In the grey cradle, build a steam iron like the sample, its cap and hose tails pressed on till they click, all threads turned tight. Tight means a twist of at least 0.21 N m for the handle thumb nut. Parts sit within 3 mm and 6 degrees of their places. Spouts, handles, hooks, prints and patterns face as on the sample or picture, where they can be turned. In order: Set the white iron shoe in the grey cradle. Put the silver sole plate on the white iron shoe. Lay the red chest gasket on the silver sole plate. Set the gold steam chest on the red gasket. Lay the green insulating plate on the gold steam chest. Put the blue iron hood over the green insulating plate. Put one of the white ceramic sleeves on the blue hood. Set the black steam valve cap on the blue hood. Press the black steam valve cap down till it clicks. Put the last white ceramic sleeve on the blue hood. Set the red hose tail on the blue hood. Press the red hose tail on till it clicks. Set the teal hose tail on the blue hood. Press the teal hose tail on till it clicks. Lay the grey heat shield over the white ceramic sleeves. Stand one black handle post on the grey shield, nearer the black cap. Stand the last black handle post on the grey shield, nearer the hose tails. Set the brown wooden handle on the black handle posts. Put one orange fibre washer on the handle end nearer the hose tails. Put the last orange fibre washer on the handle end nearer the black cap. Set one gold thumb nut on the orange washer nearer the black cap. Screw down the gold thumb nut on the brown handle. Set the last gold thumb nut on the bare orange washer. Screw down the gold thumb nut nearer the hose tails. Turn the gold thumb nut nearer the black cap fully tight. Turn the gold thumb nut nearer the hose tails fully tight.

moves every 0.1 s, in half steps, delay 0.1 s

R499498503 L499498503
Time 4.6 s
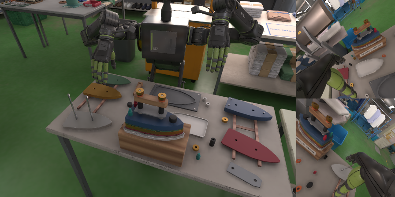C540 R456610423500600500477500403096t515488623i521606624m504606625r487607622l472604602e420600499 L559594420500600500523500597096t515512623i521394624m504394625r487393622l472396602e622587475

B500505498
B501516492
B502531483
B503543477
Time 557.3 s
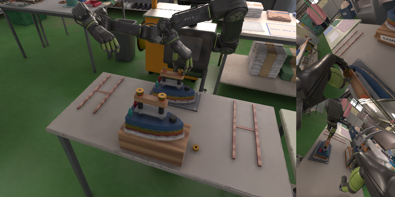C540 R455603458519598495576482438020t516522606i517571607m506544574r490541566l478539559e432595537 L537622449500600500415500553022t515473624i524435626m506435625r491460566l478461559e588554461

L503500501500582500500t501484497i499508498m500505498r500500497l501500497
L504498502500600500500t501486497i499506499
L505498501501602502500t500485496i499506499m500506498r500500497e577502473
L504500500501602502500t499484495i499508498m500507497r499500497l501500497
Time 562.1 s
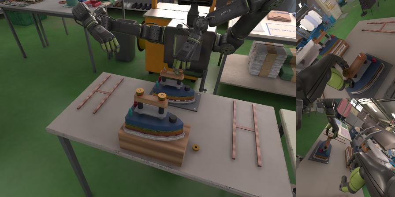C540 R455603458519598495576482438020t516522606i517571607m506544574r490541566l478539559e432595537 L537622450501600501560499580033t515477624i524430626m507429625r490460566l479461559e626545469

L500498496498396501500e412512473
L499498498498396501500e409524458
L501498502500396500500e406522474
L503500501502396499500
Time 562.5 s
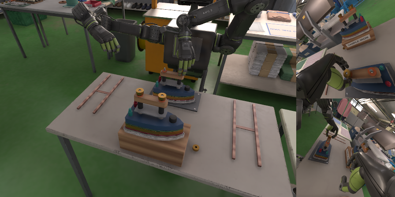C540 R455603458519598495576482438020t516522606i517571607m506544574r490541566l478539559e432595537 L537622449500600500487500599033t515477624i524430626m507429625r490460566l479461559e609547465

L502500503502396499500
L502498503500396500500e426522497
L503498501500414500500e449540468
L503500498500454500500
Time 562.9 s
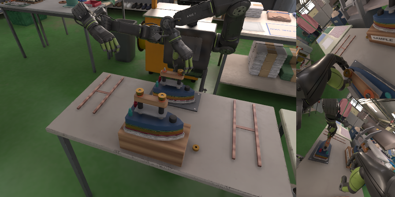C540 R455603458519598495576482438020t516522606i517571607m506544574r490541566l478539559e432595537 L537622450500600500422500562033t515477624i524430626m507429625r490460566l479461559e591550465

L502500499500486500500
hold
L502498503
hold
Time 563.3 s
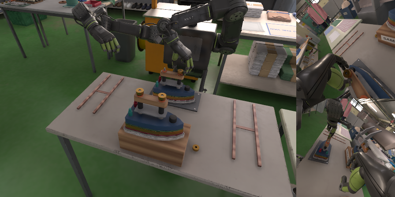C540 R455603458519598495576482438020t516522606i517571607m506544574r490541566l478539559e432595537 L537622449500600500414500552033t515477624i524430626m507429625r490460566l479461559e588553462

Lt500497500i500504500m500503500
Lt500495500i500506500m500505500
Li500506500
Lt500496500i500506500m500505500
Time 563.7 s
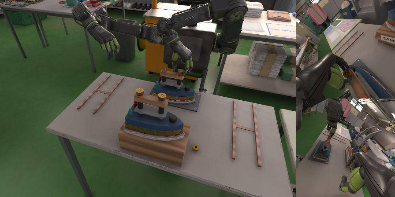C540 R455603458519598495576482438020t516522606i517571607m506544574r490541566l478539559e432595537 L537623449500600500415500552025t515474624i524434626m507433625r490460566l479461559e588553462

Lt500501500i500506500m500505500
L503498501500502500500i500502500m500505500
L503500501500504500500t500494499i499503499m499502499
L501500502500536500500t501485497i499506498m499503498r500500497l500499498e514484513
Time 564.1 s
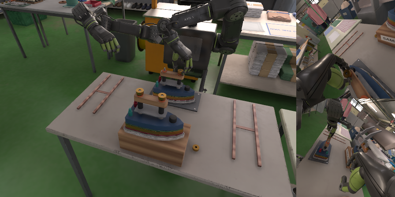C540 R455603458519598495576482438020t516522606i517571607m506544574r490541566l478539559e432595537 L537622449500600500415500553022t516475624i524438626m507437626r490460566l479461559e588553462

L501500502501576502500t501483496i499507498m499504498l501500497e541478511
L504498502501598502500t500487496l501500497e564494483
L505498501500602500500t500486496i498509497m500507497r500500497l501499498
L504498500500602500500t500484496i498510497m500508497l500500498
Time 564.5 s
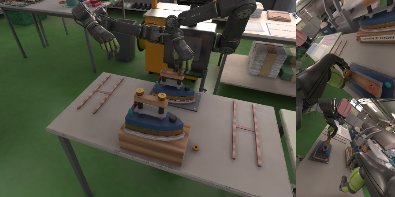C540 R455603458520598495576482438020t516522606i517571607m506544574r490541566l478539559e432595537 L537623449500600501456499590019t516471624i524438626m506436625r491460563l479461556e597551461

L503498501500604500500t500482495i498511497m500509497r500500497l500500498
L504498502501604502500t500481494r500500497l500500498
L504500502501602502500l500499498e596552453
L504500502502602499500i498511496r499499497l500499498
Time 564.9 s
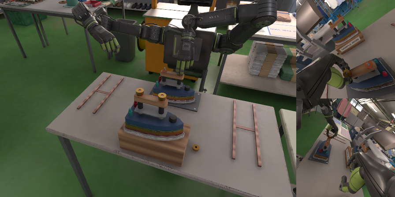C540 R455603458519598495576482438020t516522606i517571607m506544574r490541566l478539559e432595537 L537622449500600501531500595018t516471624i524438626m506437625r491460559l479460554e615557452

L504498502502604499500
L503500501503602501500e568578462
L503500501503600501500m500509496r500499499l500499499
L501498502501600502500e522606450
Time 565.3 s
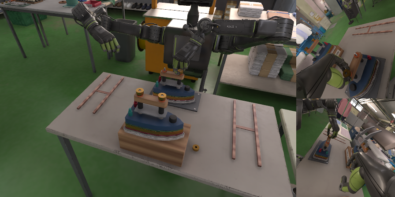C540 R455604457519598495576482438020t516522606i517571607m506544574r490541566l478539559e432595537 L537622449501600500588499547018t516471624i524439626m506437625r490459557l479459552e633572443

L502498499503598501500e493620444
L503498498502600499500i498509497r500499499
L502498499502602499500
L502498499502604499500
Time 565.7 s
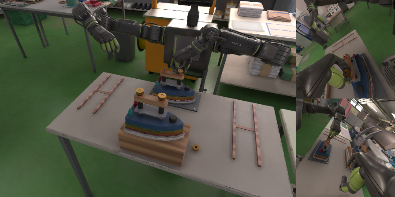C540 R455603457519598495576482438020t516522606i517571607m506544574r490541566l478539559e432595537 L537622449501600500597499475018t516471624i524439626m506437625r490458556l478459551e633593433

L502498499502606499500
L500498500502606499500
L500498500502604499500e411506494
L500498500502604499500
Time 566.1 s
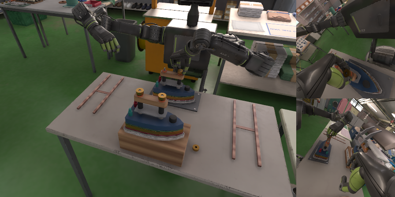C540 R455603457519598495576482438020t516522606i517571607m506544574r490541566l478539559e432595537 L537622449500600501552500415018t517471624i524438626m506437625r490458556l478459551e618602429

L500498500500604500500e402496506
L500498500500600500500t497482494i498511496m500507497r500499500e418480513
L501498502499592498500e434442522
L501498502499578498500e456408532
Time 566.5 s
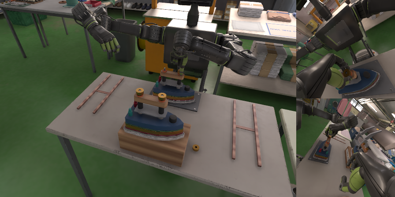C540 R455603457519598495576482438020t516522606i517571607m506544574r490541566l478539559e432595537 L537623449499600501481501402018t518471624i524437626m507437625r490457556l478459551e600601430

L503498501501546497500e476428526
Lt495482494
hold
hold
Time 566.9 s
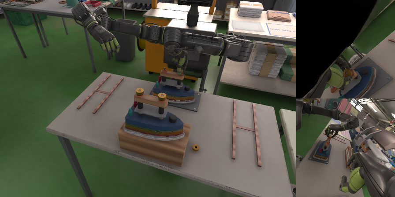C540 R455603458519598495576482438020t516522606i517571607m506544574r490541566l478539559e432595537 L537623449500600501454501411018t518471624i524437626m507437625r490457556l478459551e594588434

L501498502t496488496i499508497m500505498
L501498502498492501500t499496499i500502499m500502499
L502498503498456501500t500501500i500499500m500499500
L502496503498416501500t500503500i500497500m500497500e567490491
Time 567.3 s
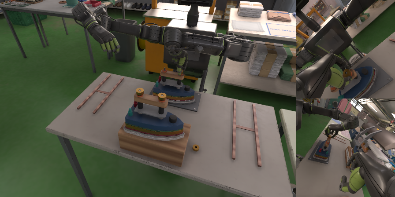C540 R455603458519598495576482438020t516522606i517571607m506544574r490541566l478539559e432595537 L537623449500600500460500408020t518472624i525437625m507436625r490457556l478459551e595588434

L504498502500398500500t500505500i499493500m500495500
L504498502500394500500t499505500i499492500m500494500r500500503l500501504
L503498501500392500500t498503500i499495500r500503506l500501503
L503496501498392501500t498500500i500499500r500501504l501502506
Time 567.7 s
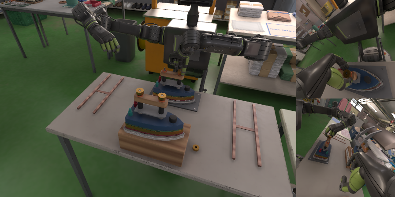C540 R455603458519598495576482438020t516522606i517571607m506544574r490541566l478539559e432595537 L536622450501600500533500406032t517477624i524429626m507431625r490457558l478459553e612587432

L503498501498392501500t498499500r500502505
L503498501499392503500r500501505l501501504e582456538
L504498502499396503500r500502503l500500502
L504498502500400500500r500500502e545426557
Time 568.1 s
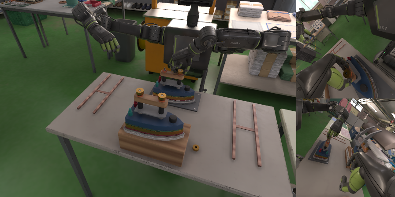C540 R455604458520598495576482438020t516522606i517571607m506544574r490541566l478539559e432595537 L537622449501600500591499459032t515477624i524429626m507429625r490460565l479461558e631580437

L501498502500404500500l500500501
L501498502499408503500e502406575
L502498503499410503500
L504496502500408500500e455398598
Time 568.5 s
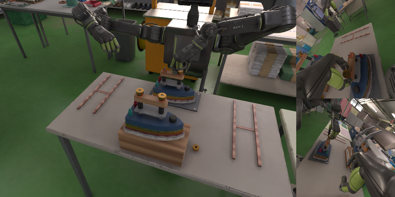C540 R455603458519598495576482438020t516522606i517571607m506544574r490541566l478539559e432595537 L537622449500600500596500527032t515477624i524429626m507429625r490460566l479461560e636563451

L503498501500404500500
L502498499500400500500e427440566
L502498499500398500500e425478518
L502498496498396501500e419500487
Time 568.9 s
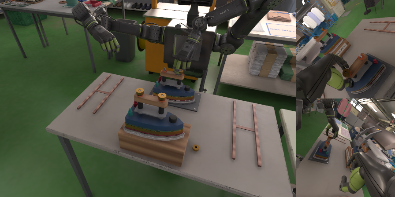C540 R455603458519598495576482438020t516522606i517571607m506544574r490541566l478539559e432595537 L537622450500600501555499584032t515477624i524429626m507429625r490460566l479461560e625545469

L502498496498400501500e415512473
L502498499500436500500e443512478
hold
L504500502500496500500
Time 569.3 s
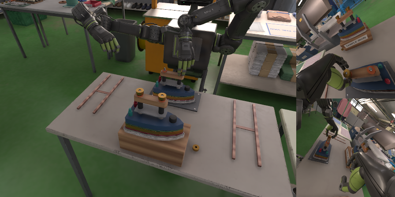C540 R455604458519598495576482438020t516522606i517571607m506544574r490541566l478539559e432595537 L537623449500600500501500600032t515477624i524429626m507429625r490460566l479461560e610546466

hold
hold
L500498500t500495500i500506500m500504500e498506489
Le501512481
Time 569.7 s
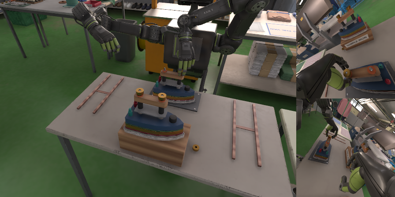C540 R455603458519598495576482438020t516522606i517571607m506544574r490541566l478539559e432595537 L537623449500600500500500600032t515477624i524430626m507429625r490460566l479461560e609546466

L502498499500502500500i500506500m500504500
Lt500496500i500506500m500504500e501510486
Lt500501500i500506500m500504500
Li500501499m500502500
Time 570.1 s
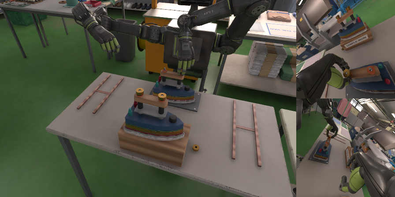C540 R455603458519598495576482438020t516522606i517571607m506544574r490541566l478539559e432595537 L537622449500600500501500600022t515472625i524436626m507434625r490460566l479461560e610548463

Lt501486496i498508497m499505498r500500499l500500499
L503500501500502500500t503471490i497513495m499511495r500500497l500500497
Lt504463484i497520493m499516492l501500497
L504498500500504500500r500500497
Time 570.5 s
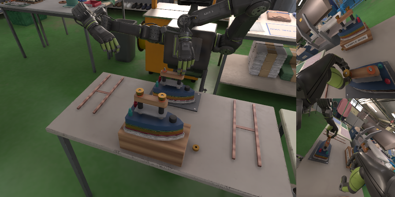C540 R455603458519598495576482438020t516522606i517571607m506544574r490541566l478539559e432595537 L537623449500600500502500600019t515471624i524438625m506436624r490460564l479461558e610548462

L504498500500516500500t503468486i497518493m499515493r500500497l501499497
L503498501500530500500t502473490i496514495m499512496
L503498501500536500500t502470488i495516494m500513495r500500497l500500498
L503498501501538502500t502467486i495518493m500514494r500500497l500500498
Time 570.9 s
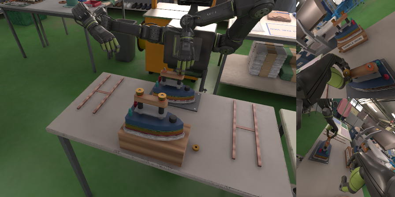C540 R455603458519598495576482438020t516522606i517571607m506544574r490541566l478539559e432595537 L537623449500600500517500599017t517470624i525439625m505437624r491460561l479460555e613550460

L503498501501538502500t501465484i496520492m500515493l500500498
L501498502500538500500t499465484r499499498l500499498
L501498502500538500500t497466484
L501498502500538500500l500499499e534522483
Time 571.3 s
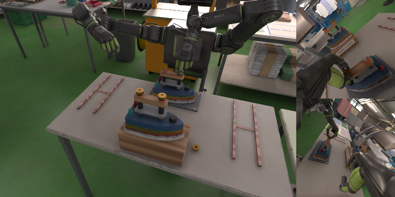C540 R455603458519598495576482438020t516522606i517571607m506544574r490541566l478539559e432595537 L537623449500600500544500590016t520469624i524438626m505438624r490459558l479460552e621554455

L501498502500538500500t496466484r500499499l500499499
L501498502500538500500
L501498502503538501500t495466484r500499499
L501498502503540501500
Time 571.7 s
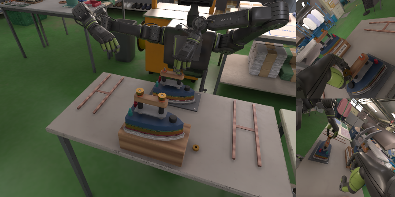C540 R455603458519598495576482438020t516522606i517571607m506544574r490541566l478539559e432595537 L537622449500600500567500574016t520469624i525438626m505438624r490458557l478459551e628559451

L501498502500540500500t494466484r500498499e525526483
L502498503500538500500
L501498502500538500500
L503498501500538500500t493466484i496519492
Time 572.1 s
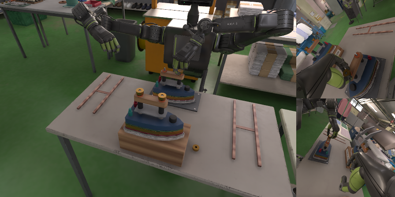C540 R455603458519598495576482438020t516522606i517571607m506544574r490541566l478539559e432595537 L537622449500600501585499553016t519469624i524439626m505438624r490457556l478458551e633565447

L503498501500538500500
L503498501501540502500
L503498501500540500500
L502498499500538500500t493466484
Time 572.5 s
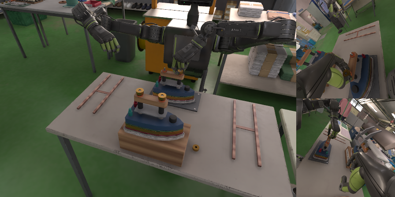C540 R455603458519598495576482438020t516522606i517571607m506544574r490541566l478539559e432595537 L537622449500600501596500527016t519469624i523439625m505438624r490457556l478458551e636573443

L502498499500538500500
L502496499500538500500
L502498499500524500500t491466484e498514492
hold
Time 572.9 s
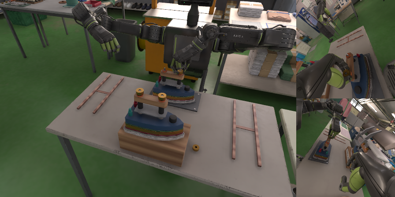C540 R455603458519598495576482438020t516522606i517571607m506544574r490541566l478539559e432595537 L537622449500600500600500501016t519470624i523439625m505438624r490457556l478458551e637580440

hold
L503496501500502500500t496475490i498515494m501511495
Lt497491498i500505499m500504499
Lt500501500i500499500m500499500
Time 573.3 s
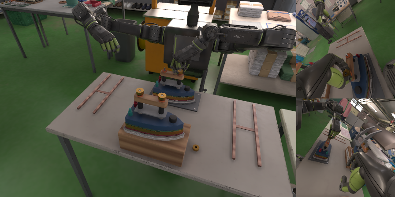C540 R455603458519598495576482438020t516522606i517571607m506544574r490541566l478539559e432595537 L537622449500600500600500500017t519470624i523438625m505438624r490457556l478458551e637580440

L503498501t499503500i500497500m499497500
Lt499504500i499495500m500495500
Lt497506499i500492499m501492500r500502504l500500503
Lt496505500i500494500m501495501r500501503l500501503
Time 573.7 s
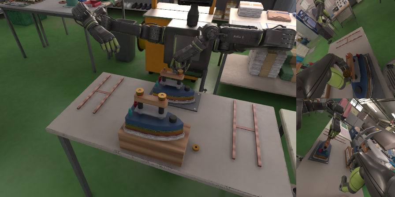C540 R455603458519598495576482438020t516522606i517571607m506544574r490541566l478539559e432595537 L537622449500600500600500499025t519474624i523434626m505434625r490457556l478458551e637580439

Lt497502500i501497500r500502507l501502506
Lm501500500r500501504l500501503
Lt499499500r500500504l500500503
Lr500500502l500500502
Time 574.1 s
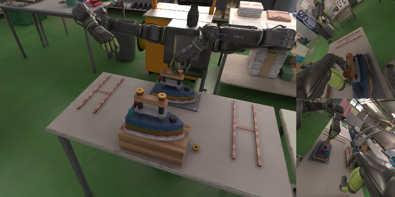C540 R455603458519598495576482438020t516522606i517571607m506544574r490541566l478539559e432595537 L537622449500600500600500499032t516477624i524430625m506430625r490459562l478460557e637580439

Lr500500502
Lr500500502
Lr500500502l500500501
Lr500501501
Lr500501501
L504498502l501501501
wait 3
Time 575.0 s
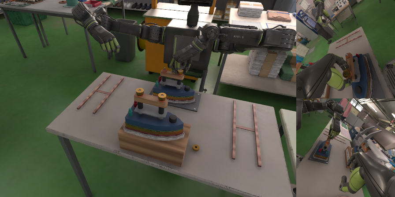C540 R455603458519598495576482438020t516522606i517571607m506544574r490541566l478539559e432595537 L537622449500600500600500499032t515477624i524430625m506430625r490460566l479461560e637580439

L502498499
L502498499500494500500
L502498499500466500500
L503498501500438500500
L504498502500424500500e488432539
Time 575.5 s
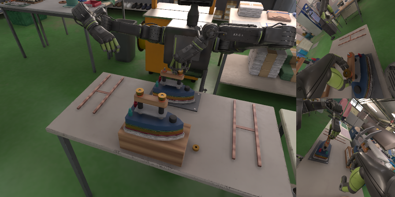C540 R455604457519598495576482438020t516522606i517571607m506544574r490541566l478539559e432595537 L537622449500600501599499516032t515477624i524430625m506430625r490460566l479461560e637578441

L502498503498420501500
L501498502498420501500
L502498499500426500500
L502498499500452500500e467460526
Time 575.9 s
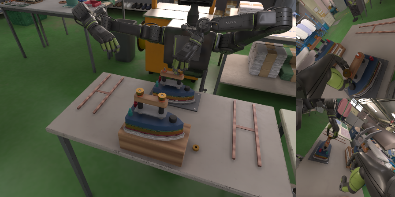C540 R455603458519598495576482438020t516522606i517571607m506544574r490541566l478539559e432595537 L537622449500600500574499567032t515477624i524430625m506430625r490460566l479461560e632564449

hold
hold
hold
L503498501t500496500i500505500m500504500
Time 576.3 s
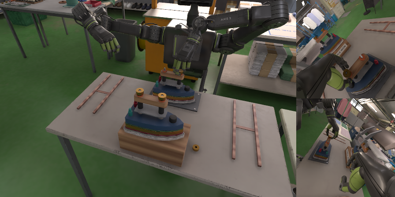C540 R455603458519598495576482438020t516522606i517571607m506544574r490541566l478539559e432595537 L537622449500600501563499577032t515477624i524430625m506430625r490460566l479461560e628559452

hold
Lt500496500i500506500m500504500
Lt500497500i500506500m500504500
L503498501500502500500t500501500i500506500m500504500
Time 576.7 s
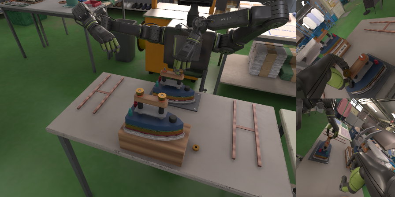C540 R455603458519598495576482438020t516522606i517571607m506544574r490541566l478539559e432595537 L537622449501600501564499577024t515473624i524435626m506434625r490460566l479461560e628559452

Li500501499m500505500
Lt500492498i499505498m500502499r500500499l500500499
Lt502477493i498511496m499508496r500500497l500500498
Lt503467488i497517494m499514493l501500497
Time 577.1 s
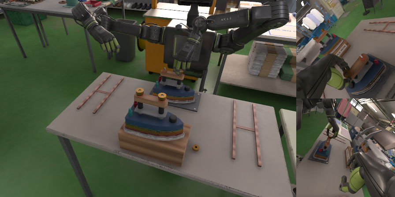C540 R455604457519598495576482438020t516522606i517571607m506544574r490541566l478539559e432595537 L537622449501600501564499577021t515473624i524437625m507436625r490460566l479461559e628559452

L503498501499504503500t502475492i498514496m499512495r500500497
L502498499501518502500t502475491i498515495r500500497l501499497
L503498501500532500500t502472489i497516494m500513494r500500497
L503498501500538500500t501468486i497518493m500514493r500500497l500500498
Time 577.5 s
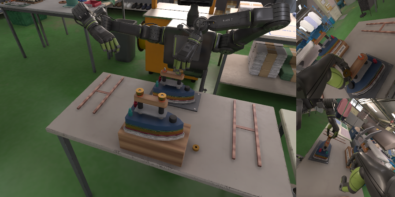C540 R455603458519598495576482438020t516522606i517571607m506544574r490541566l478539559e432595537 L537622449500600501571499571018t517471624i524438625m506438625r491460562l479461556e629560451

L501498502500540500500t500465485i497520492m500515493r500500497l500500498
L501498502500540500500l500500498
L500498504501540502500m499513494r499499497l500499498
L500498504501540502500t499465484l500499498e514528485
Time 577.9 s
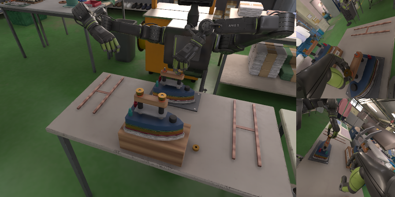C540 R455603457519598495576482438020t516522606i517571607m506544574r490541566l478539559e432595537 L537622448500600500588499548017t519471624i525437626m506441624r491460559l479460553e634567447

L500496504500540500500
L500496504500540500500
L499496503500540500500t497467485r500498499l500499499
L499496503500540500500
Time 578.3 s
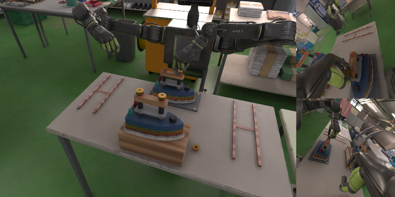C540 R455603457519598495576482438020t516522606i517571607m506544574r490541566l478539559e432595537 L537622449500600500598499521014t521469624i526438626m504441623r490459557l479459552e637574443

L500496504501538502500t493467485i494521491m501509495
L501496506501526502500
Lt490467485m501508496
hold
